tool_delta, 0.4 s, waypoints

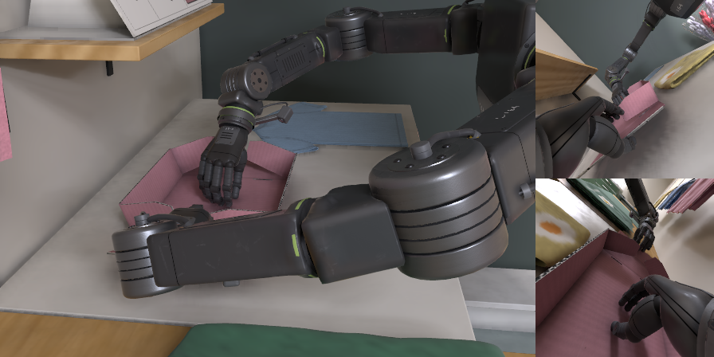R -66 413 967, -3 100 -6, -35 -6 -94, 25, tips 13 21 104, 18 59 105, 4 59 105, -11 59 102, -23 60 92. L -90 399 731, 6 84 55, -9 55 -83, 47, tips 14 -30 103, 17 -89 104, 3 -90 105, -11 -90 102, -23 -88 86. Base. Camera 429, 0 37 93, 100 1 0

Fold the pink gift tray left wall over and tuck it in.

R501500507499500500502t500497502m499499500r500500500l500500500 L499476483499500500496t501496500i500500500m500500500r500500500l500501500 B501500500
